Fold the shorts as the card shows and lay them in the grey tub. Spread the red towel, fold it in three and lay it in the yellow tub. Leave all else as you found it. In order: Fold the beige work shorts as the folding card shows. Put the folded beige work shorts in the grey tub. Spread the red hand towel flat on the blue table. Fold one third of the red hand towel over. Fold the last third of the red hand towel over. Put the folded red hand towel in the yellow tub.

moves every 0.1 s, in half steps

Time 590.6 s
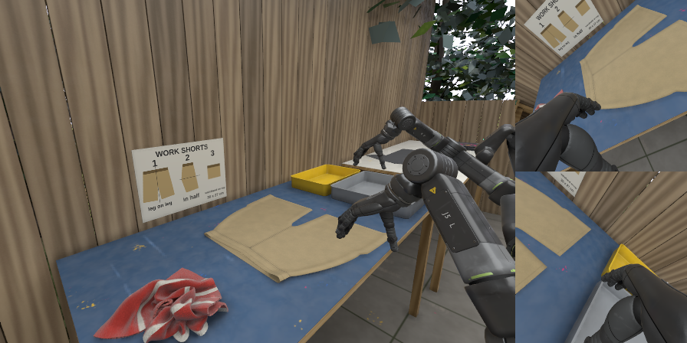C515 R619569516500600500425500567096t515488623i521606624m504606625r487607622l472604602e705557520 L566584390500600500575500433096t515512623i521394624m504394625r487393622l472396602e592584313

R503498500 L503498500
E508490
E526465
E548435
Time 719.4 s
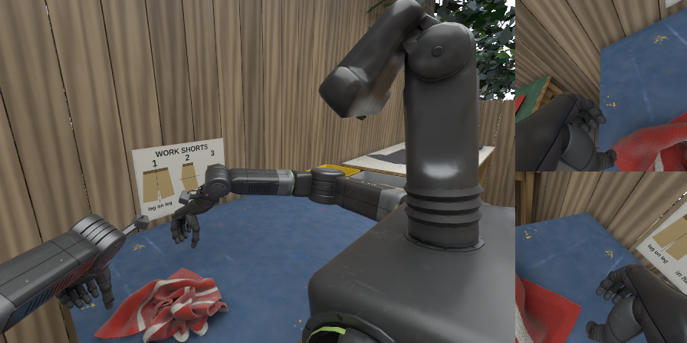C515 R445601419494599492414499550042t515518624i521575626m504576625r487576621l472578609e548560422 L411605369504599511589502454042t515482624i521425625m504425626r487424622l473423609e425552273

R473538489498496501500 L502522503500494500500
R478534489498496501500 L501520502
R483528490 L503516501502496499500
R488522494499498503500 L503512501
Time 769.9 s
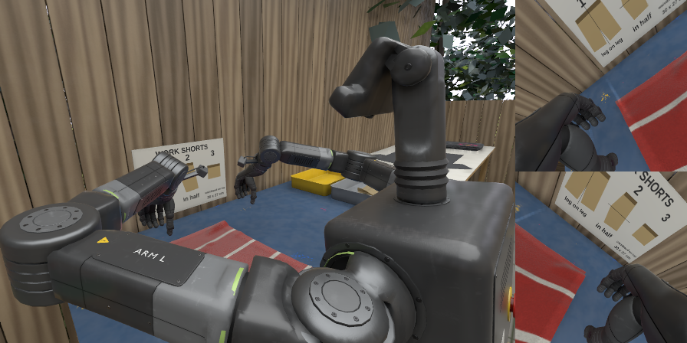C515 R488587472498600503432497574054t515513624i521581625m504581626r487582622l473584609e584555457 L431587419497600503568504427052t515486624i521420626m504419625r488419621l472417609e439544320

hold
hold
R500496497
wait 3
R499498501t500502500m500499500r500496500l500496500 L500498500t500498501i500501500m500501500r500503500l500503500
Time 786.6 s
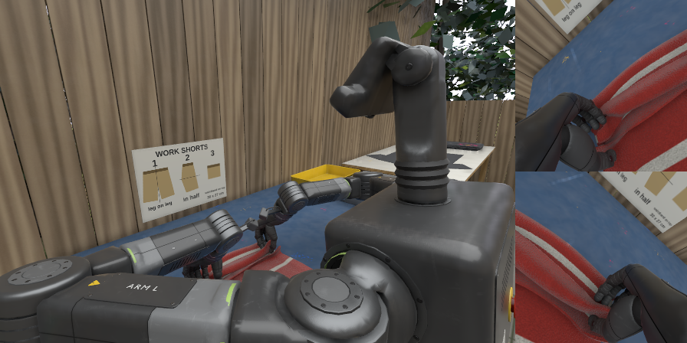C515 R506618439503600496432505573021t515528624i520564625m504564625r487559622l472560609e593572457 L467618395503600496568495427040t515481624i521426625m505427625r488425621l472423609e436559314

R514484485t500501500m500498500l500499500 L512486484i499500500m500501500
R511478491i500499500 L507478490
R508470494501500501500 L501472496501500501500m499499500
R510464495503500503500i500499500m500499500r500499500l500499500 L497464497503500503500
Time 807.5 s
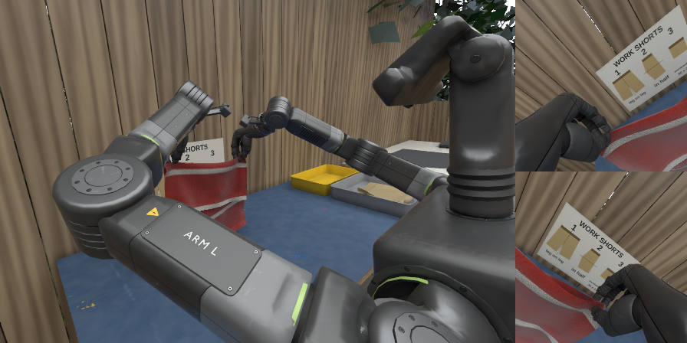C515 R484547464477594524436467569005t516541622i522562626m504561626r487552622l472554609e583544440 L442538424478594524564533431000t518457622i522443626m504444626r487451622l472449609e458530321

R490498510 L488494513503500503500
R493498507501500501500 L492496509
R494496503 L496496504
L499496501
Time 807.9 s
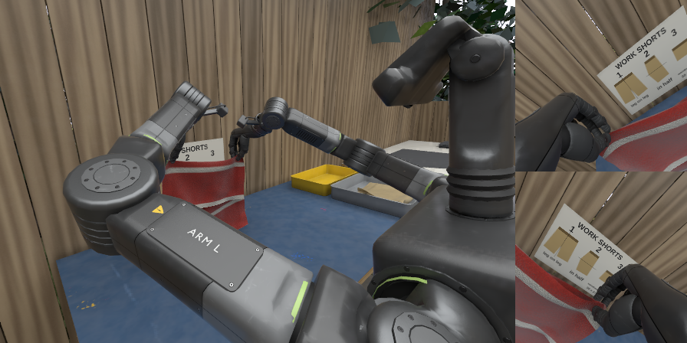C515 R482547466477594525436466569005t516541622i521562626m504561626r487552621l472554609e581544440 L439538426477594525564534431000t518457622i522443626m504444626r487451622l472449609e459530323

hold
R501498499
hold
L500498497
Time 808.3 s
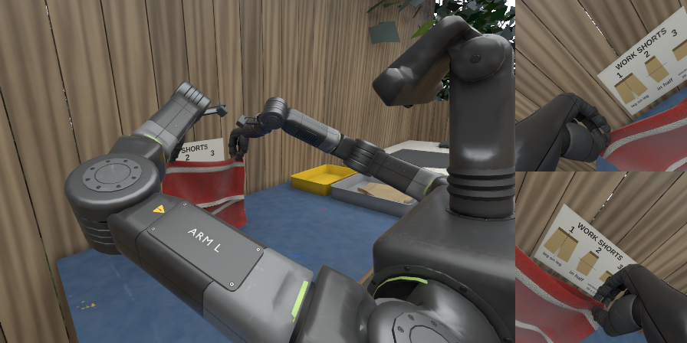C515 R482547466477594525436466569005t516541622i521562626m504561626r487552621l472554609e581544440 L439538426477594525564534431000t518457622i522443626m504444626r487451622l472449609e459530323

hold
hold
hold
hold
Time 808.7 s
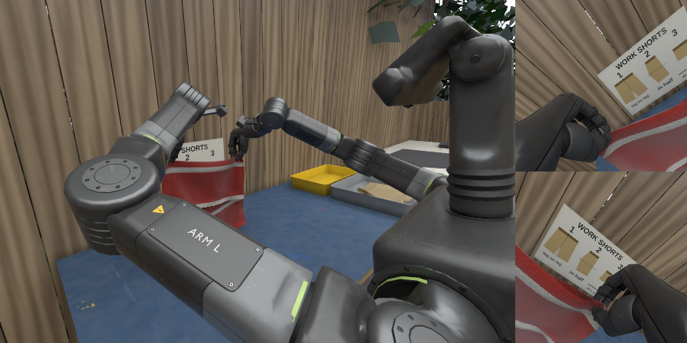C515 R482547466477594525436466569005t516541622i521562626m504561626r487552621l472554609e581544440 L439538426477594525564534431000t518457622i522443626m504444626r487451622l472449609e459530323

hold
hold
hold
hold
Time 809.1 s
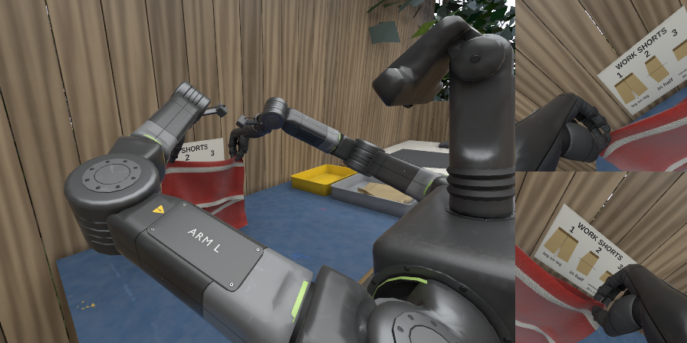C515 R482547466477594525436466569005t516541622i521562626m504561626r487552621l472554609e581544440 L439538426477594525564534431000t518457622i522443626m504444626r487451622l472449609e459530323

hold
hold
hold
hold
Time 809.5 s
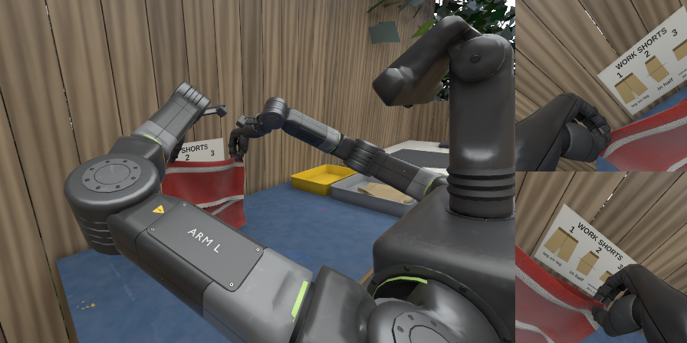C515 R482547466477594525436466569005t516541622i521562626m504561626r487552621l472554609e581544440 L439538426477594525564534431000t518457622i522443626m504444626r487451622l472449609e459530323

hold
R503500497 L503500497
R503502497 L504502496
R503506497 L504506496499500499500
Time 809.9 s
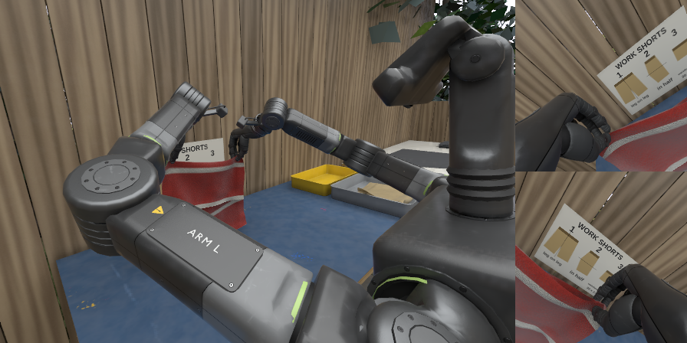C515 R482547466477594525436466569005t516541622i521562626m504561626r487552621l472554609e581544440 L439538426477594525564534431000t518457622i522443626m504444626r487451622l472449609e459530323

R503508497 L505508494
R503512497 L507512493
R503514494499500499500 L508516491499500499500
R504516493 L510518490
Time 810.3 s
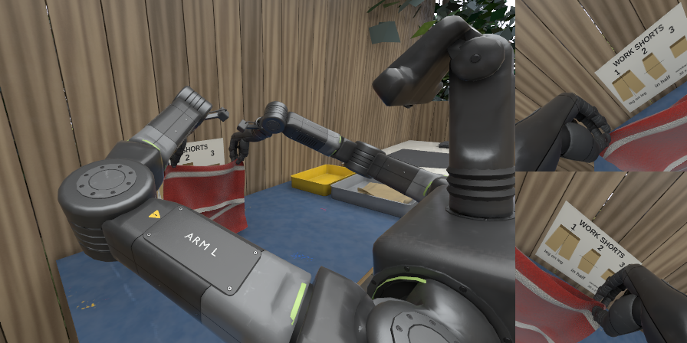C515 R482550466477594525436466569005t516541622i521562626m504561626r487552621l472554609e582546440 L440541425477594524564533431000t518457622i522443626m504444626r487451622l472449609e458532322

R505520491 L511520488499500499500
R507524493 L514522485497500497500
R507526493499500499500 L517524485497500497500e494504489
R508528491 L519526482497500497500
